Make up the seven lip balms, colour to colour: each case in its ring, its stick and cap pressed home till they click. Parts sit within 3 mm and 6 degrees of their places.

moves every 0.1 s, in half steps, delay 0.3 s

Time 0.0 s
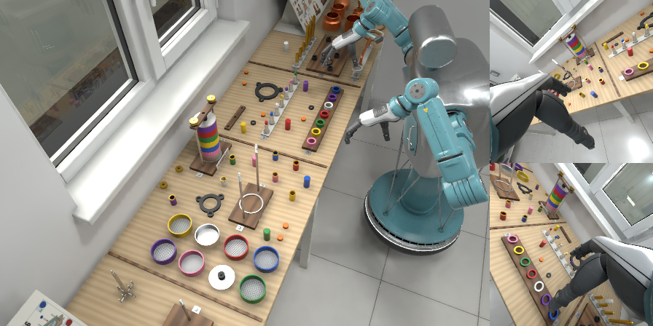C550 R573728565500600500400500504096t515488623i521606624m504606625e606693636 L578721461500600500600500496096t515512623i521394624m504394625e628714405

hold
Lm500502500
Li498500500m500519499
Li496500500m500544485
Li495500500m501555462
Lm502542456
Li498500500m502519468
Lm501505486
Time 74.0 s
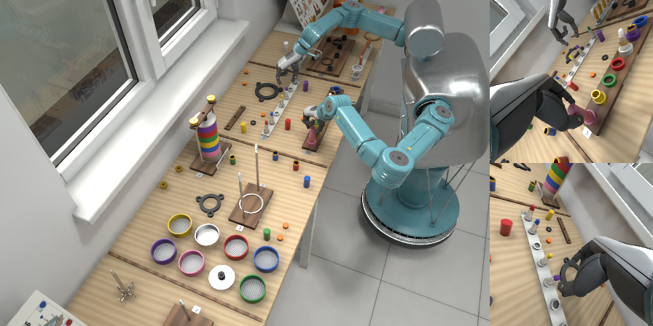C550 R526764588500600500402500482025t514519624i515575626m506543574e597726647 L546767518500600500565500424016t515475624i515432626m506456571e590724433

Lt500493498i501508498m500500499
Lt501487496i502513496m500500497
Lt501483495i502516495
Lm500500497
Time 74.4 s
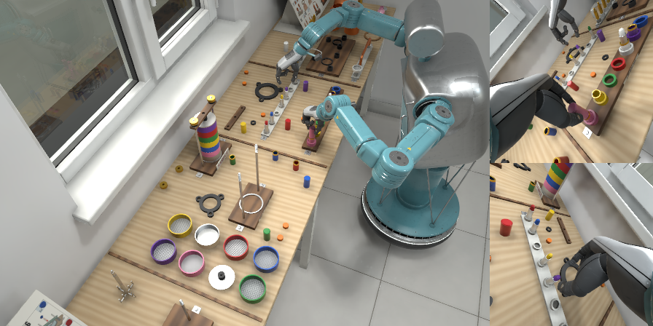C550 R526764588500600500402500482025t514519624i515575626m506543574e597726647 L545767518500600500565500424010t515471625i515436626m506456574e590724433

Li503516495m500500497
Lt501486496i502513496m500500497
Lt501491498i501509498m500500497
Lt501492498i501507498m500500497
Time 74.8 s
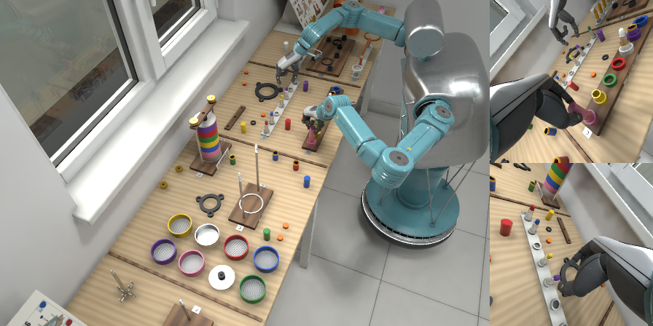C550 R526764588500600500402500482025t514519624i515575626m506543574e597726647 L545767518500600500565500424008t515470624i515438625m506456571e590724433

Lt501490497i501510497m500500497
L500498500t502482495i503518494m500500497
Lt503474491i504525490
L500506500m500499498
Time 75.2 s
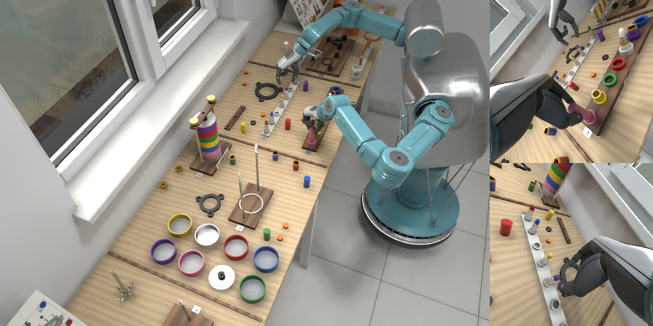C550 R526764588500600500402500482025t514519624i515575626m506543574e597726647 L545767518500600500565500424009t515470624i515437626m506456568e590724433

L500516500i505525489m500499498
L500518500
L502522499t504469487i506529486e503500496
L502526499t505464483i507533483
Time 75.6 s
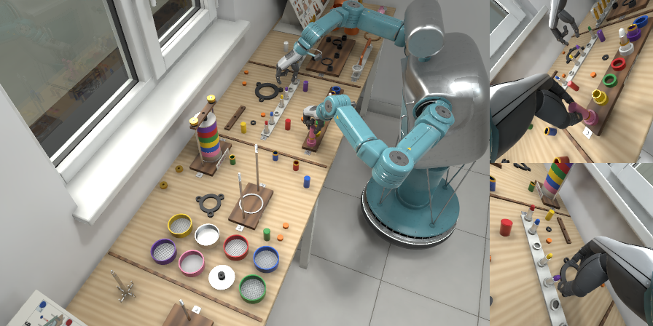C550 R526764588500600500402500482025t514519624i515575626m506543574e597726647 L545767518500600500565500424007t515469624i515438626m507456565e590724433

L502524499t506460480i508536480
Lt507457477i509540476
Lt508454472i510543471
Lt509452470i511545469m500500499
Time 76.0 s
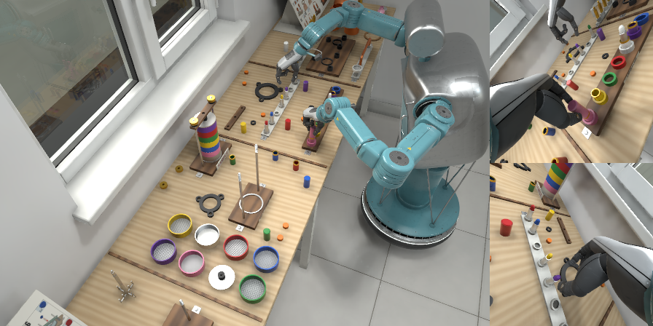C550 R526764588500600500402500482025t514519624i515575626m506543574e597726647 L545769518499600501565501424006t514468624i516440625m507455563e590724432

hold
Lt509454471
L503520501
R498510501t501504501i500495500 L503516501t505471487i506532485
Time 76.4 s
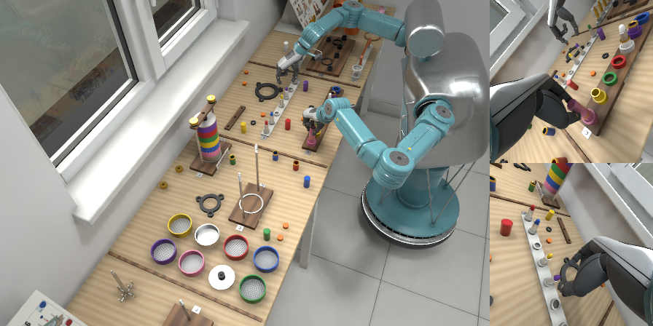C550 R526764588500600500402500482025t514519624i515575626m506543574e597726647 L545769518499600501565501424004t513466623i515438625m507455563e590724432

R500536500500502500500i500494500 L503506501t501495499i501507499
R501558502t501505500i500494500 L503500501t501501500i500499500
R501564502t500505500i500496500 L503500501t501501500
R500552500t500505499i500495499m500500499 L502500499500502500500t501501499i500498499
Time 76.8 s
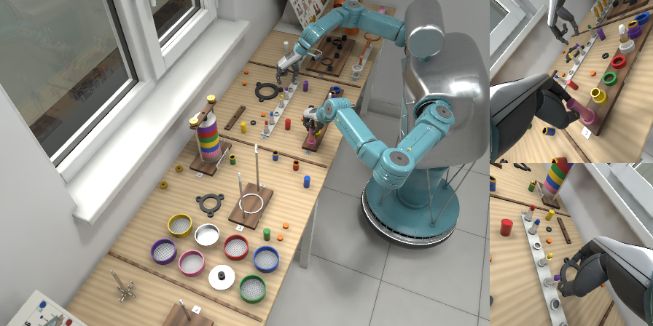C550 R526764588500600500402500482024t514519624i515574626m506543574e597726647 L545769518499600501565501424004t512465622i515437625m507455562e590724432

R500532500t500501500i500498500m500501500 Lt501502500i500498500
R500516500t500504500i500495500 L500500500t501509500i500493500m500501504
Rt500504500i500496500 Lt502513501i500489500m500502507
Rt500505500i500494500 Lt502511501i500492500m500501508
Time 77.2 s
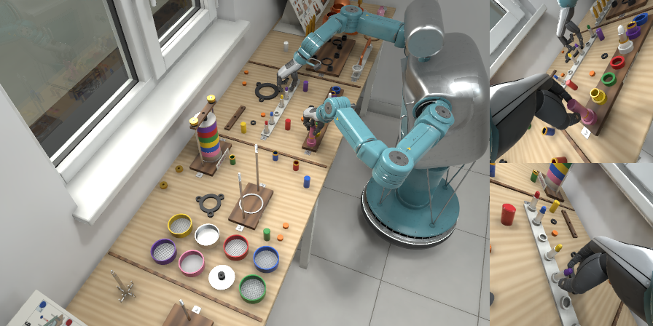C550 R526776588500600500402500483015t515525624i515568626m506543574e597733648 L545769518500600500564500423008t512468623i515435625m507455562e590724433

Rt500505500i500494500 Li500497500m500500506
Rt500504500 Lt501502501m500500505
Rt500504500i501494500
Rt500504499i501495499
